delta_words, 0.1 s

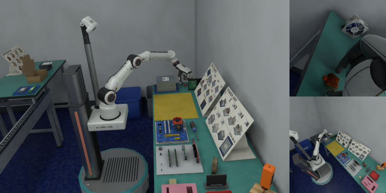R 290 1027 2196, -3 99 -15, 98 0 -20, 27, tips 21 32 176, 21 100 178, 9 62 106, -14 57 94, -30 55 84. Base. Camera 1048, -4 46 89, 100 9 0

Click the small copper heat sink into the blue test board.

R down 5 tipaway 0 close 1t500501500i500499500m500500499r500500500l500500500 B500500500
